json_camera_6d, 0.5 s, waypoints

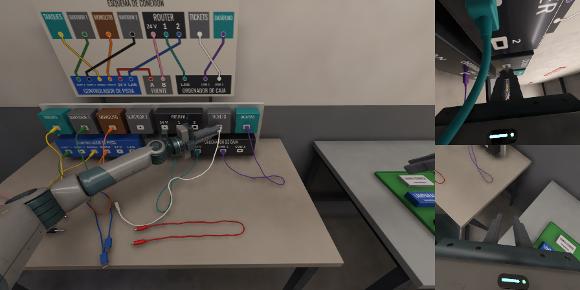R 549 59 506, -33 39 86, 82 -34 47, 30. L -4 -61 763, 82 -34 46, 0 -81 -59, 9. Base. Head 0 36. Camera 590, 0 -81 -59
{"right": {"position": [0.549, 0.059, 0.506], "rotation": [-0.473, -0.857, 0.203, 0.816, -0.339, 0.468], "gripper": 0.030}, "left": {"position": [-0.004, -0.061, 0.763], "rotation": [-0.572, -0.478, 0.666, -0.003, -0.811, -0.585], "gripper": 0.009}, "base": [0.000, 0.000, 0.000], "head": [-0.002, 0.628]}

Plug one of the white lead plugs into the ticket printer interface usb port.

{"right": {"position": [0.549, 0.059, 0.506], "rotation": [-0.473, -0.857, 0.203, 0.816, -0.339, 0.468], "gripper": 0.030}, "left": {"position": [-0.004, -0.060, 0.760], "rotation": [-0.585, -0.478, 0.655, -0.001, -0.808, -0.590], "gripper": 0.000}, "base": [0.000, 0.000, 0.000], "head": [-0.003, 0.628]}
